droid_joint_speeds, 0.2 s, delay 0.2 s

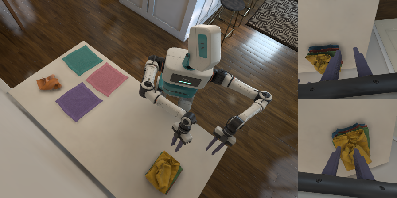R joints 109 4 -92 66 -92 89 -66, 591 3 1012, 36 -4 -93, 74 61 27, 35. L joints 109 63 -99 109 -91 61 -158, 557 240 977, 52 -28 -81, 44 90 -3, 34. Torso joints 283. Base. Camera 905 -203 2128, -48 -1 -88, -19 98 9

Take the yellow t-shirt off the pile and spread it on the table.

[-0.01, 0.14, -0.05, 0.29, -0.08, -0.06, -0.24, 0.73, -0.08, -0.25, 0.03, -0.25, 0.06, -0.06, 0.01, 0.61, 0.000, 0.000, 0.000, 0.00]
